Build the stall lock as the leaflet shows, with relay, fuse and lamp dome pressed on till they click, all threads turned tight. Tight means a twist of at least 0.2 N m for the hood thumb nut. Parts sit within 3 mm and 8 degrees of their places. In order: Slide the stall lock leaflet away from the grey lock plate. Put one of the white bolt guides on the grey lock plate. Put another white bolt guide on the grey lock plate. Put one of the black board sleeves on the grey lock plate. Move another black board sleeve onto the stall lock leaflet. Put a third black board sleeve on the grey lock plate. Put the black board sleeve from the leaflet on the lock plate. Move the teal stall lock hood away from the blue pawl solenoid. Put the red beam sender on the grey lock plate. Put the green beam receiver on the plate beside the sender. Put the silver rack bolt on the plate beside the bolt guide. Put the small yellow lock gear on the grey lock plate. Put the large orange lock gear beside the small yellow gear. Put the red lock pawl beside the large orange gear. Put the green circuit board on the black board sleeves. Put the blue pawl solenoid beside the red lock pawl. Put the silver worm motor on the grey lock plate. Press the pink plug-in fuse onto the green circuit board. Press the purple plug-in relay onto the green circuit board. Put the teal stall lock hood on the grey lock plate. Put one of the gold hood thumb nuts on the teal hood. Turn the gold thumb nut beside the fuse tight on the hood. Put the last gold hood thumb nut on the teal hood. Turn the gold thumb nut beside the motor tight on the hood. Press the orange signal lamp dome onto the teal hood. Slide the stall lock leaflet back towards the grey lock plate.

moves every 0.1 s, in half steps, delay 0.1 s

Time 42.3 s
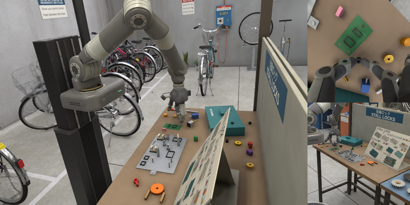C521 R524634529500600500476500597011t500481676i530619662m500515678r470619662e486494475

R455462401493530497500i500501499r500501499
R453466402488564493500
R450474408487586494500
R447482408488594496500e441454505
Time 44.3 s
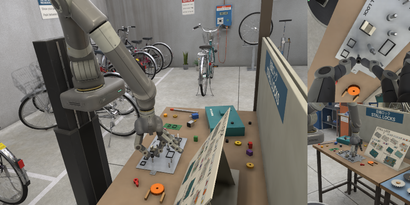C521 R486630447500600500599500517011t500481676i530616664m500515678r470616665e434477449

hold
hold
R498504501
R498508501
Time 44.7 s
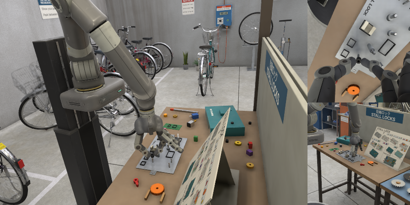C521 R486630447500600500598500517011t500481676i530616664m500515678r470616665e434477449

R498506501
R500504500
R500504500
R500508500
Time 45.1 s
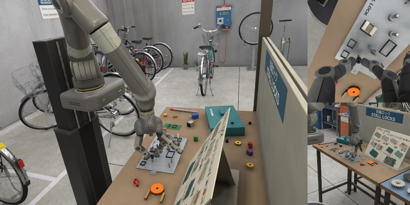C521 R486632447500600500598500517011t500481676i530616664m500515678r470616665e435477449

R500516500
R500522500
R500520500
R500514500
